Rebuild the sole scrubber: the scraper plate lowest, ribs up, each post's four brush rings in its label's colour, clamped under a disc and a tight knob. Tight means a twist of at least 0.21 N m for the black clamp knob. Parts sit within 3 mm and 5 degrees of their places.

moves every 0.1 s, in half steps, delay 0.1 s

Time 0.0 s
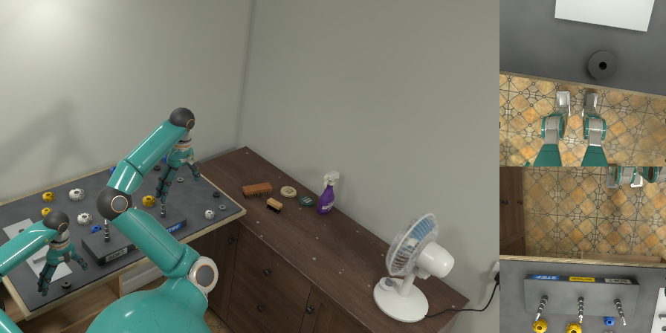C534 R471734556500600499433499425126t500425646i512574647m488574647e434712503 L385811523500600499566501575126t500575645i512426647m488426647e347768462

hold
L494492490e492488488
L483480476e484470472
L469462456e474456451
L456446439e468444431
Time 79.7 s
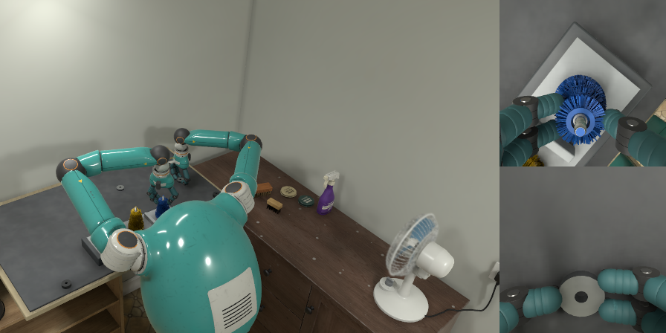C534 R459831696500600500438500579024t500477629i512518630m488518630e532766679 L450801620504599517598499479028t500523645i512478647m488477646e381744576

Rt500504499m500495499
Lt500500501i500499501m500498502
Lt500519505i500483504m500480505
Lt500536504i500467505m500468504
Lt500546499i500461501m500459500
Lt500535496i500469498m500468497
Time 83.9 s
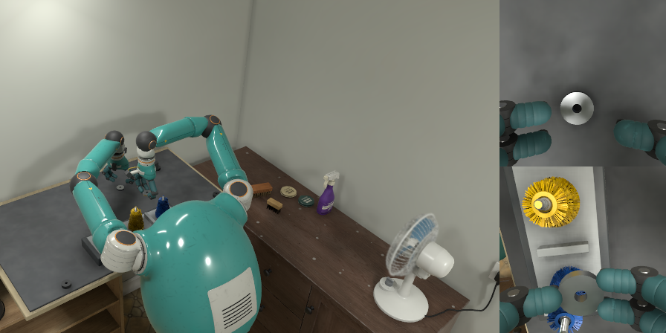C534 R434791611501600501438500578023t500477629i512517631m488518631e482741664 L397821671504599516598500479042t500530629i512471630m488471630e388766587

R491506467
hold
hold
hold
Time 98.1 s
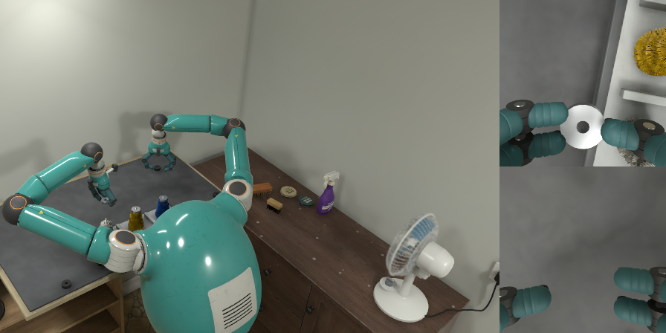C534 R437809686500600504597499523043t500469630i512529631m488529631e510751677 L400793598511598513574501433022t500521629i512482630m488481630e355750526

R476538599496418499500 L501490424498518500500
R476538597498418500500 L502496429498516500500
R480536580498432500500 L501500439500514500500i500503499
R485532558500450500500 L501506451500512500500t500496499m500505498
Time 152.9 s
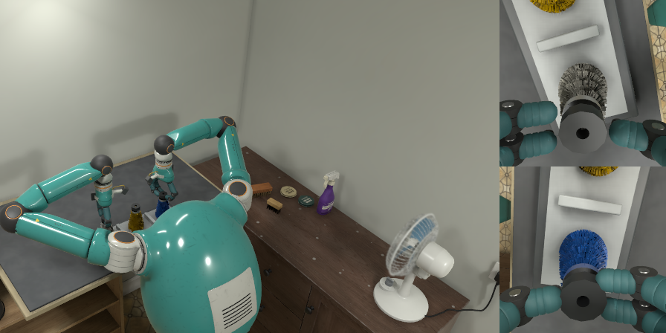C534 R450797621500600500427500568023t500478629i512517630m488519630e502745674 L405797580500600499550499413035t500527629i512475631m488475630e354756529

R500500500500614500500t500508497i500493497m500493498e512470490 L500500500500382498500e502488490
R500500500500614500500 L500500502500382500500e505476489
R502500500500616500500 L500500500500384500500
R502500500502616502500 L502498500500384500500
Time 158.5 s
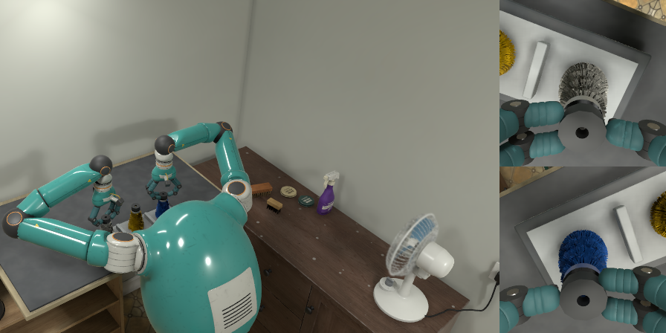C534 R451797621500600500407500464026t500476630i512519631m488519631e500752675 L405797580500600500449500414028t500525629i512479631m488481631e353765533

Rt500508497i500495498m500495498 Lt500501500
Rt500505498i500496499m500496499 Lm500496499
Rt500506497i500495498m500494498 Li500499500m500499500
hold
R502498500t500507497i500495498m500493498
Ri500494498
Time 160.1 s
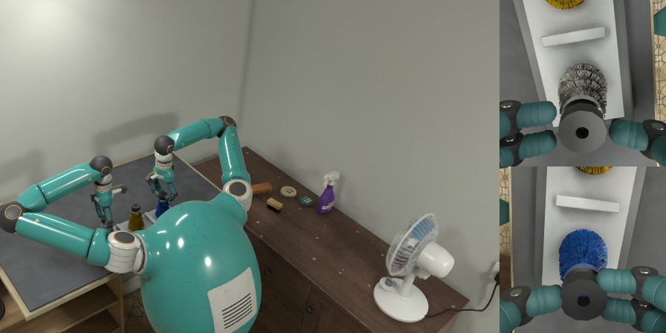C534 R450797621500600500438500578022t500478629i512517630m488518631e503742673 L405797580500600500568500426035t500527629i512474630m488474630e355753527

R502500500500618502500e516472491 L500500500498384498500e505480489
R502500500500618500500 L502498502500382498500
R502500500500616500500 L502498502500382500500
R502500500500616502500e513474489 L500500500498384500500e504476491
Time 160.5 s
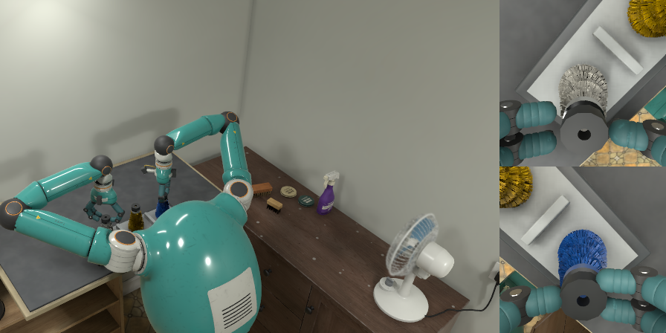C534 R450797621500600500522500598022t500478629i512517630m488518631e505736671 L405797580500600500600500506035t500527629i512474630m488474630e356748525

R502500500500616502500 L500500500498384500500
R502500500500616500500e511472488 L500500500500384500500
R502500500500618500500 L500500500500384500500e503490495
R502500500500618500500 L500500500500384500500
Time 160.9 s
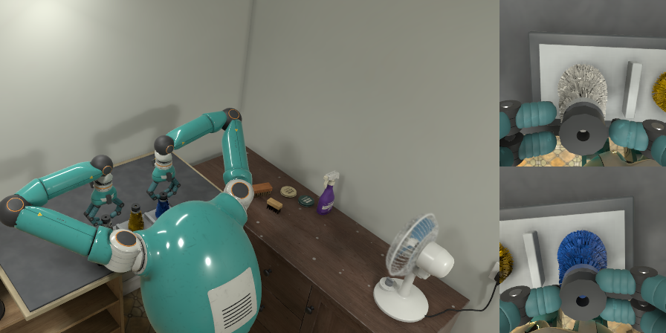C534 R450797621500600500589500545022t500478629i512517630m488518631e508730668 L405797580500600500558500581035t500527629i512474630m488474630e357744524

R502500500500616502500 L500500500500382500500
R502500500500616502500e510474484 L500498500500382500500
R502500500500616500500 L500500500500384498500
R502500500500616500500 L500500500500384498500e508482492
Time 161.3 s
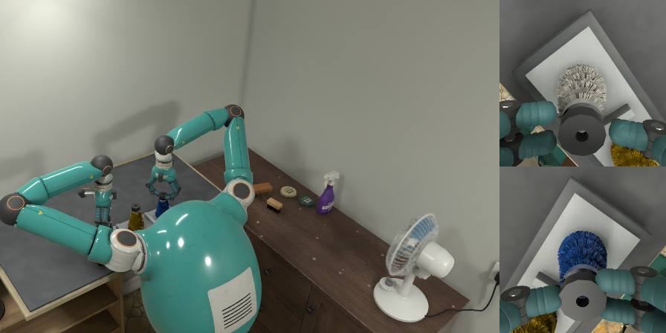C534 R451797621500600500591500459022t500478629i512517630m488518631e509725665 L405797580500600500473500596035t500527629i512474630m488474630e358742522

R502500502500616500500 L500500500498384500500
R502500502500618500500e507472479 L500500500498384500500
R500500502502618500500 L500500500500382500500
R502500502502616500500t500507497i500495497m500493497 L500500500500382500500t500499500i500501500e508480492
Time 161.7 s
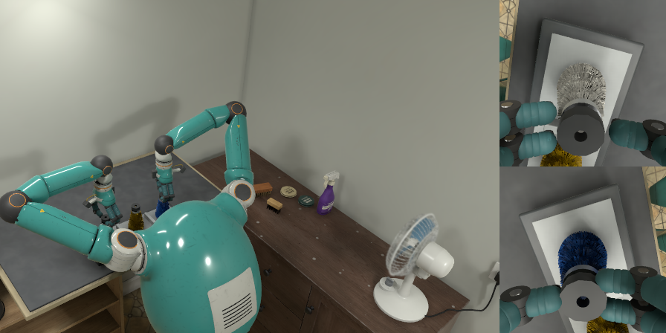C534 R451797621500600500537499407022t500478629i512517630m488518631e510721662 L405797580500600500414501550035t500527629i512474630m488474630e359739521

R502500502500616502500t500503499i500497499m500496499 L500500500500384498500t500495500i500509500m500509500
R502500502500616502500t500499500i500499500m500499500e508470473 L502498502500384498500i500510500m500510500
R502500502500586500500t500498500i500501500m500501500 L502500500498414500500i500505500m500505500
R502500502500538500500t500497500i500503500m500502500 L500500500500462500500t500498500i500499500m500502500
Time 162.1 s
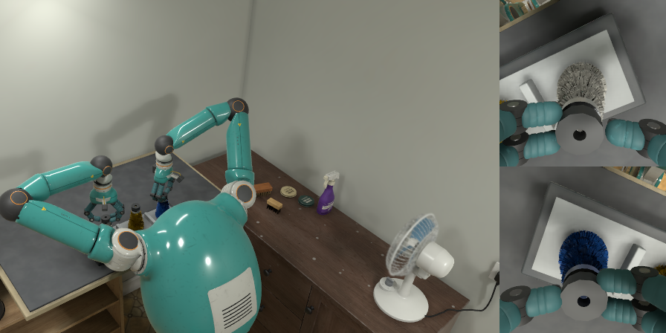C534 R451797621500600500444500417024t500478630i512518631m488520631e512713655 L405797580501600500410501457025t500523629i512481631m488481631e361735520

Rt500496500i500504499m500503499 Lt500500499i500501499m500501499
R499500504500500500500t500496500i500507500m500505499 L498500502500500500500t500498498i500504498m500505498
R500500502i500507500m500505499 Lt500495497i500507497m500507497
R500500500500482500500t500499500i500505500 L500500502500518500500
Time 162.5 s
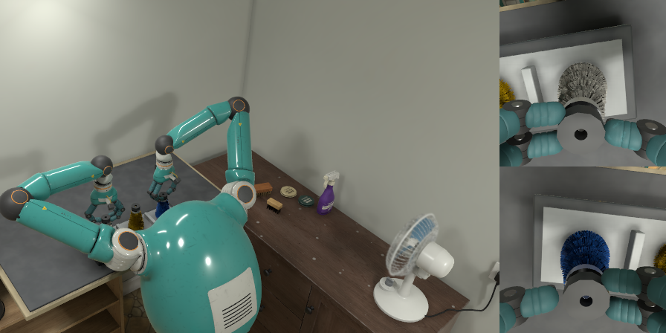C534 R451797621500600500437500422031t500474629i512522630m488523631e512713655 L405797580500600500414500449025t500523629i512480631m488480631e361735520

R498500500500436500500i500502500m500501500 L500500502500564500500t500493497i500507497m500508497
R498500500500398498500 L498500500500602500500i500507498e495510503
R500502500500384498500i500499500m500499500 L498500500500616500500
R500500500500384500500 L498500500502616502500t500493498
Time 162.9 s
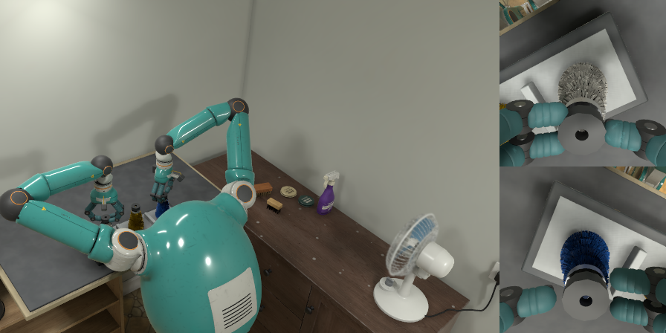C534 R451797621500600500475500403036t500473629i512526630m488526630e511716658 L405797580501600500400501490023t500522628i512482630m488482630e360736520

R498500500500384500500e496526520 L498500500502616502500e495514505
R498500500500382500500 L500500500500618500500
R498500500500382498500 L500500500500618500500
R498500500500384498500e493522515 L500500500500616500500e495514505
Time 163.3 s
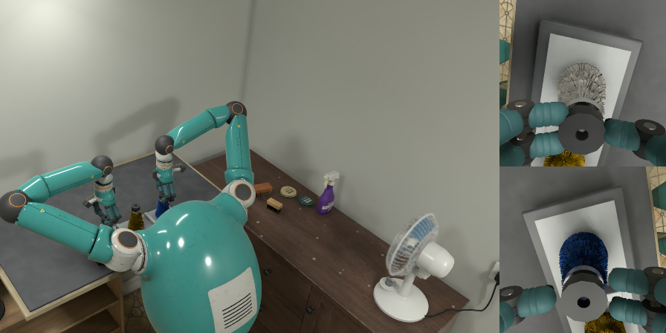C534 R451797621500600500569500427036t500473629i512525630m488526630e510724664 L405797580501600500438500578022t500522629i512482631m488482630e358741522

R500502498500384500500 L500500500500616502500
R500500498500384500500 L500500500502618500500
R500500500500384500500e491524512 L500500500500618500500
R500500500500384498500 L498500500500616500500
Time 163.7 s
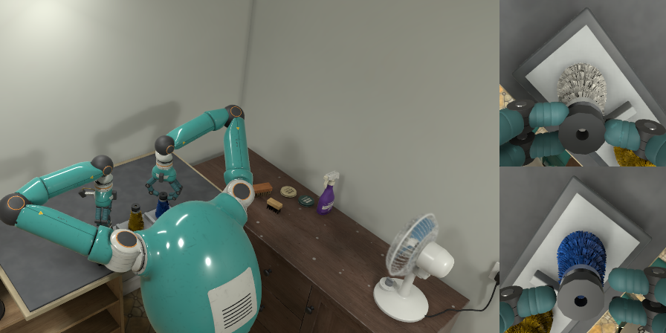C534 R451797621500600500600500507036t500473629i512525630m488526630e508730668 L405797580501600500522500598022t500522629i512482631m488482630e357745524

R500500500500382498500e491522512 L500500500502616500500e497514503
R498502500498382500500 L500500500502616500500
R500500498500384500500 L500500500502618500500
R500502500500384500500e493524511 L500500500500618500500
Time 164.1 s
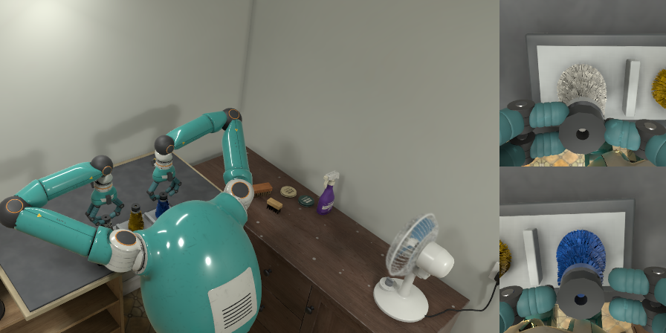C534 R451797621500600500566500575036t500473629i512525630m488526630e507734670 L405797580500600500584500555022t500522629i512483631m488482630e356747525

R500500500500384500500 L498500500500616502500e494520509
R500500500500384498500 L498500500502616502500
R500500500500382498500 L500500500502618500500e497516505
R500500500500384500500 L498502500500618500500
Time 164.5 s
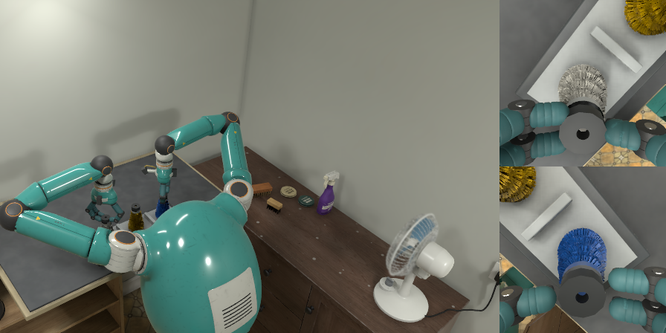C534 R451797621500600500473500596036t500473629i512525630m488526630e504741672 L405797580500600500591500459022t500522629i512483631m488482631e355753527

R500500500500384500500e492522508 L498500500500616500500
R500502500500382500500 L498500500500616502500e495522511
R498500500500384500500 L498500500502616502500
R498498500500384500500t500506500i500493500m500494500 L498500500502618500500t500495498i500504498m500504498
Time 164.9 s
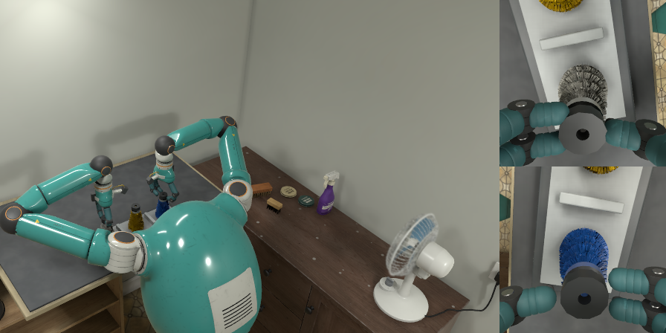C534 R451797621499600500408499539036t500473629i512525630m488526630e503746674 L405797580500600500526500403022t500522630i512483631m488482631e354758530

R500502500500384498500t500501500i500499500m500499500 L498502500500618500500t500499500i500501500m500501500
R500500500500402498500t500503499i500498499m500498499e489522504 L498500500500598500500t500501500i500499500m500499500e499520512
R500500500500446500500t500503500i500495500m500495500 L500500500500552500500t500503500i500498500m500498500
R500500500500484500500i500495500m500495500 Lt500504500i500497500m500496500
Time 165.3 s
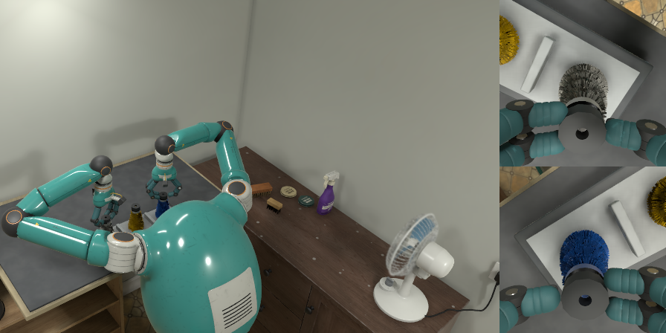C534 R451797621500600500405500469030t500476629i512523630m488523630e500751675 L405797580501600500455500411024t500523630i512481631m488481631e353763532

L500502500500502500500t500506500i500494499m500493499
Rt500499500i500499500m500500501 Lt500503500i500494499
Rt500502499i500497499m500498499 L500500500t500501500m500496500
R500500500500506500500t500505497i500495498m500496498 L500500500500494500500t500499500i500498500m500499500
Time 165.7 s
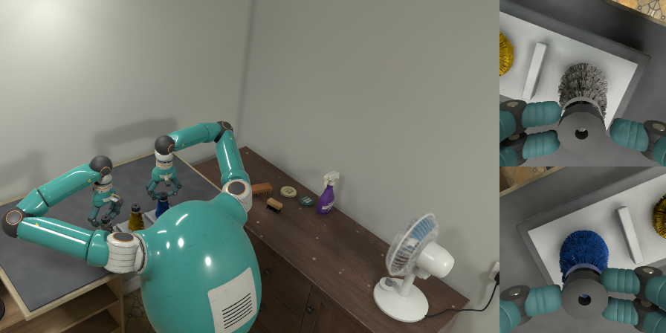C534 R451797621500600500407500462025t500478630i512520631m488520631e500752675 L405798580501600500449500414035t500528630i512476631m488476630e353763532

R500500500500544500500t500507496i500494497m500494497 L500500500500456500500
R500500500500590500500 L500500500500410500500t500499500
R500500500500612500500t500507497i500493498m500493498e513470495 L500498500498388500500e503470486
R500500500500616500500 L502500500498384500500
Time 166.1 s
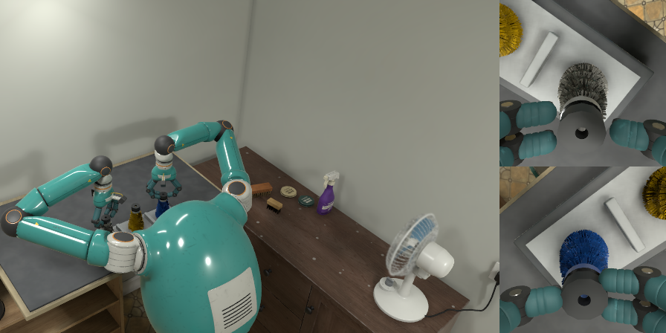C534 R451797621500600500400500507023t500479629i512519630m488519630e502748674 L405798580500600500492500400035t500527629i512474631m488474630e354759530

R500500500500618500500m500494498 L502500500500384500500
R500500502500618500500t500507497e514472493 L500500500500384500500e503476486
R502500502500618500500 L500500500500382498500
R502500500502616500500 L500498500500382498500e505474485
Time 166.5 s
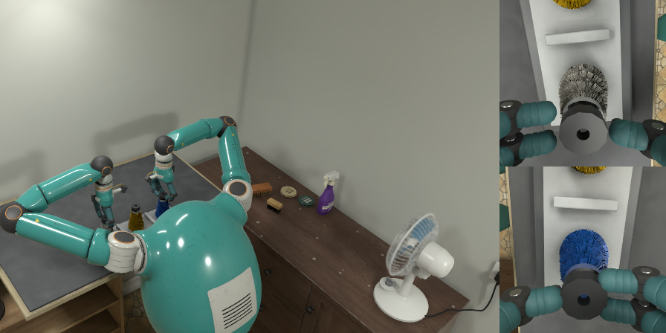C534 R451797621500600500442500582023t500478629i512518630m488518630e504742673 L405798580500600500572500431035t500527629i512474631m488474630e354754528

R502500502500616500500e511470488 L500500502500384500500
R502500502500618502500 L502500502498384500500
R502500502500618502500 L502500500498384498500
R502500502500616500500e509474488 L500500500500384500500
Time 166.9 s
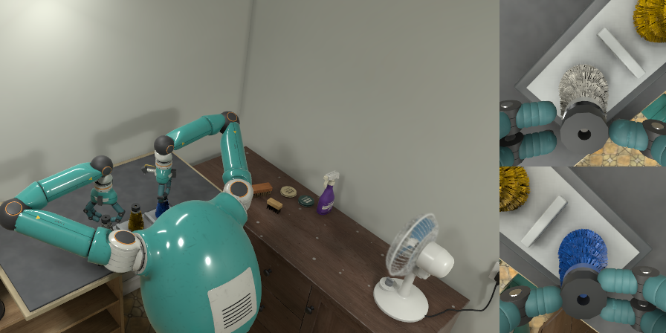C534 R450797621500600500527500596023t500478629i512518631m488518630e506736671 L405798580501600499599500513035t500527629i512474631m488474630e356749526

R502500502500616500500 L500498500500384500500
R502500500500618500500 L500500500500382500500e508478490
R502500500500618500500 L500500502498382500500
R502500502500616500500 L500500502500384500500
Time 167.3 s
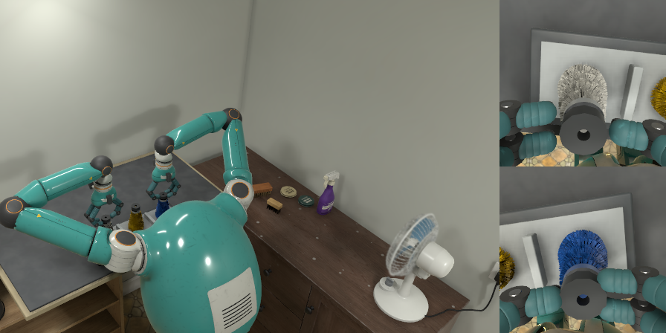C534 R450797621500600500587500549023t500478629i512518631m488518630e507732669 L405798580500600500562500579035t500527629i512474631m488474630e357746524

R502500502500616500500e510474484 L500500500500384500500e504482493
R502500500500616500500 L500498500500384498500
R502500500500616500500 L500498500500384498500
R502500502500618500500e508472481 L500500500498382500500e508480494
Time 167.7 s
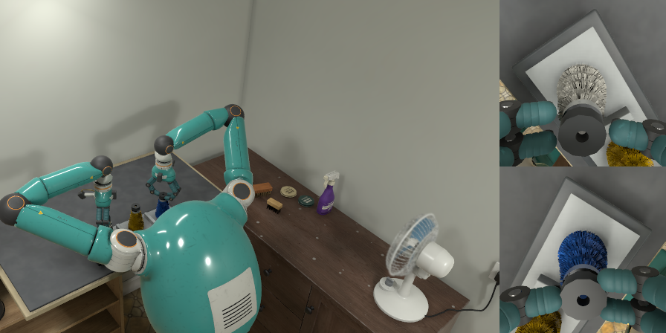C534 R450797621500600500593500464023t500478629i512518631m488518630e509726665 L405798580501600500478500598035t500527629i512474631m488474630e358742522

R502500500500618500500 L500500500498382500500
R502500500502616500500 L500500500500384500500
R502500502500616500500e507472479 L500500500500384500500e508482494
R502500502500618500500t500506498i500495498m500495498 L500500500500384500500t500497500i500503500m500503500
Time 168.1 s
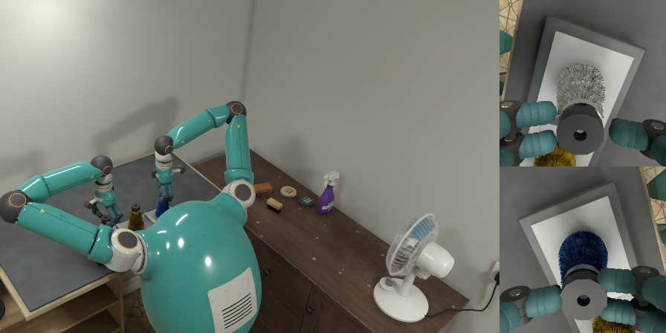C534 R451797621500600500520500402023t500478629i512518631m488518630e511719660 L405798580500600500406500534035t500527629i512474631m488474630e360738521

R502500500502618500500t500502499i500498499m500498499 L502500500500384498500t500490500i500510500m500510500
R502500500500610502500t500499500i500500499m500501500 L502500500500388498500t500498499i500502499m500501499
R502502502500572502500t500498500i500502500m500502500e506482483 L500500500498428500500t500499500i500502500m500502500
Rt500496500i500503500m500503500 L500500500500474500500t500502499i500501499m500501499
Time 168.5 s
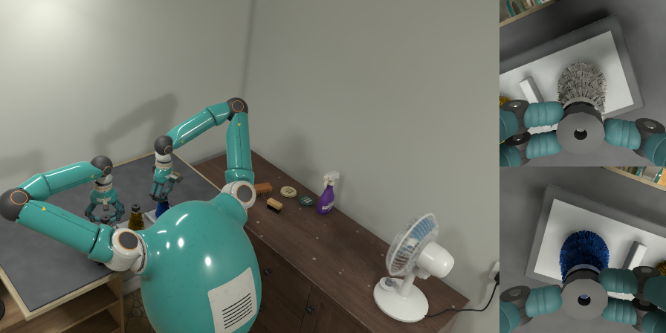C534 R451797621500600500441500419025t500477629i512519631m488520631e512714656 L405798580500600500411500454026t500522630i512479631m488479630e361735520

R500500500500504500500t500495500i500504500m500503500 Lt500498499i500504499m500505499
R500500500t500497500i500506500m500505500 L500500502500500500500t500495497i500507498m500507498
Lt500494497m500507498
R500500500i500502500 Li500506498
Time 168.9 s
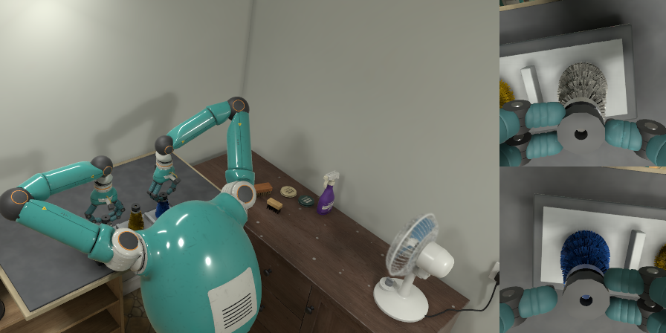C534 R451797621500600500437500422034t500473629i512524631m488524631e512713656 L405798580500600500414500449024t500522628i512481630m488481630e361735520

R500500500500474500500m500501500 L498498500500526500500t500491496i500508497m500508497e502496498
R500500500500426500500 L498500500500574500500t500486493i500512494m500513494
R500500500500394498500 L498500500500606500500t500486493
R498502500500384498500 L500500500500616500500t500485493i500514494m500515494
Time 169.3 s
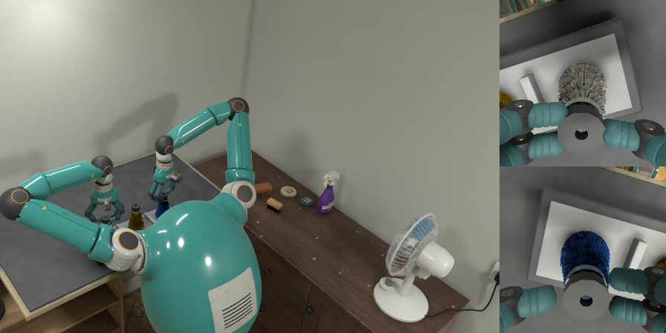C534 R451797621500600500459500409035t500473629i512526631m488526631e512715658 L405798580500600500404500473022t500521628i512482630m488481630e361736520

R498500500500384500500e494526519 L500500500502616500500i500513494e495512505
R500500500500384500500 L498498500502618500500t500486493m500514494
R500500500500382500500 L498500500502618502500i500512495
R498502500500382498500e492524517 L498500500500616502500
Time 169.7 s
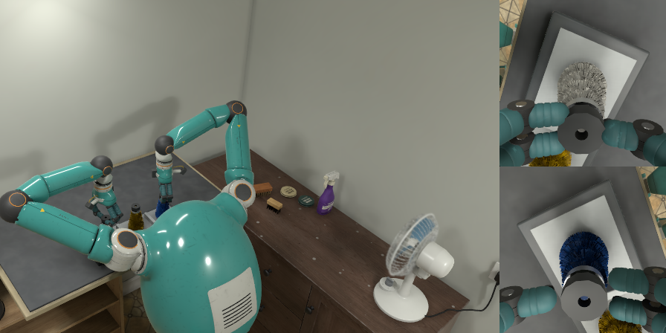C534 R451797621500600500545500410035t500473629i512526631m488526631e510722662 L405798580501600500418501557021t500520629i512483630m488482630e359739521

R498500500500384498500 L498500500500616500500t500488493i500511495m500512494e495512503
R498500498500384500500 L498500500500618500500t500488494
R500500500500384500500 L498500500502618502500t500489494i500510495
R500500500500384500500e493524513 L498500500502616500500i500510496m500511495
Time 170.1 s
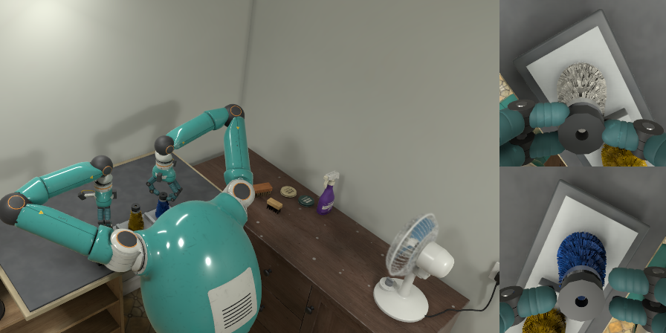C534 R451797621500600500598500478035t500473629i512526631m488526631e509727666 L405798580501600500493500600021t500521629i512483630m488482630e358743523

R498500500500384498500 L498500500500616500500i500509496
R498500500500382498500e490522510 L498500500500618500500e492514506
R500502500498382500500 L498500500502618500500t500489494
R500500498498384500500 L498500500502616500500
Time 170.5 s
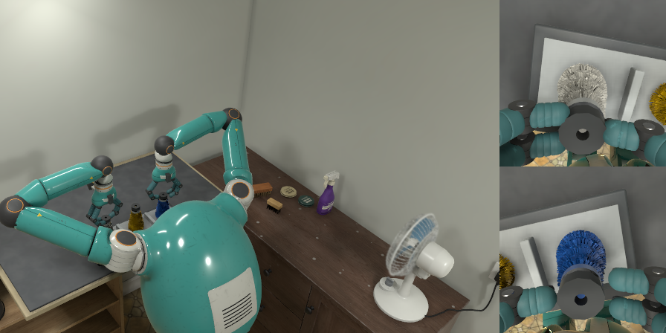C534 R451797621500600500578500562035t500473629i512526631m488526631e507733669 L405798580500600499573500568021t500521629i512483630m488482630e356747525

R500500500500384500500e492522510 L498500500500616500500e492520510
R498500500500384500500 L500500500500616500500
R500500500500384500500 L500500500502618500500e496518507
R500502500500384500500 L500500500502618500500
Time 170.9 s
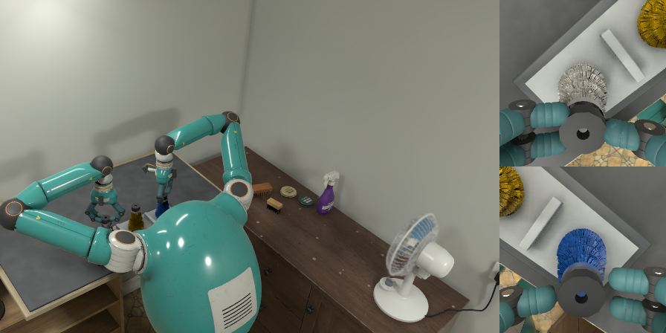C534 R451797621500600500501500600035t500473629i512526631m488526631e505739672 L405798580500600500599500487021t500521629i512483630m488482630e355751526

R500500500500382500500e490524508 L500500500500616500500
R500500500500382500500 L498500500500616500500e497522512
R500500500500384500500 L498500500502618500500
R500500500500384500500 L500500500502618500500
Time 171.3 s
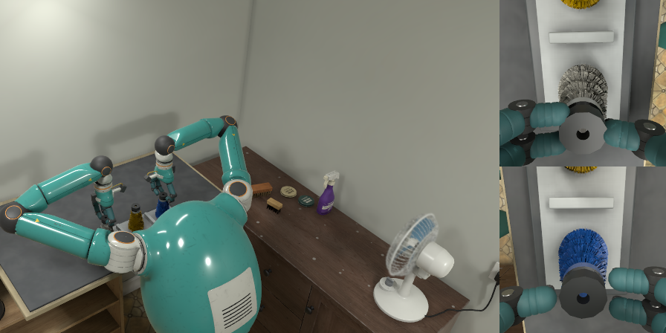C534 R451797621500600500423500564035t500473629i512526631m488526631e503744674 L405798580501600500552499415021t500521629i512483630m488482630e354756528

R500502500500384498500t500509501i500491500m500491500e487526505 L500500500500616502500t500494497i500505498m500505498e497524516
R498500500500384500500t500503500i500499499m500498499 L498500500500616502500t500501500i500501500m500501500
R500500500500410500500t500506498i500495498m500494498 L498500500500590500500t500502500i500499500m500499500
R500500500500456500500t500497500i500495500m500495500 L498500500500544500500t500503500i500498500m500498500
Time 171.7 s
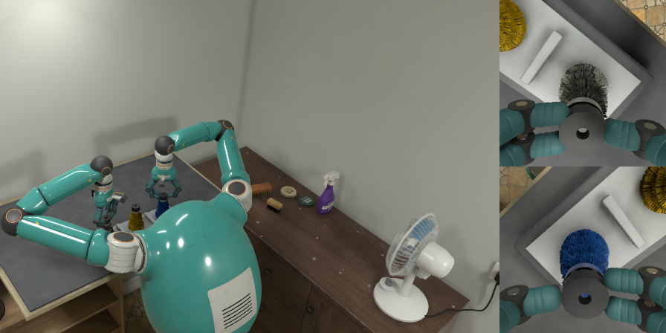C534 R451797621500600499404500473027t500478630i512522630m488522631e500752675 L405798580500600500459500409023t500523629i512482631m488481631e353763532

Rt500497500i500500501 Lt500503500i500496499m500496499
Rt500499500i500499500m500499500 Lt500505500i500493499m500494499
Rt500508496i500495497m500495497 Lt500503500i500493499m500494499
R502502500500512500500t500514493i500489494m500491494 L502500500500488500500t500501500i500495500m500496500
